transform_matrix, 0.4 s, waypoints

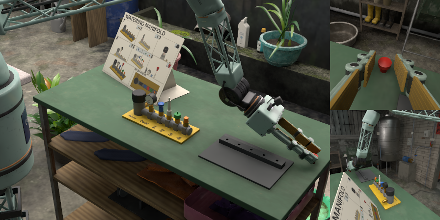R 1068 -327 40, 63 -59 -50, -68 -73 0, 44. Base. Camera 217 -1399 976, 25 82 -52, 96 -29 1
matrix: 0.365 -0.681 0.634 1.068 -0.340 -0.732 -0.590 -0.327 0.866 0.000 -0.499 0.040; gripper: 0.044
base: 0.000 0.000 0.000

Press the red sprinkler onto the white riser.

matrix: 0.365 -0.679 0.637 1.069 -0.339 -0.734 -0.588 -0.328 0.867 -0.002 -0.498 0.040; gripper: 0.004
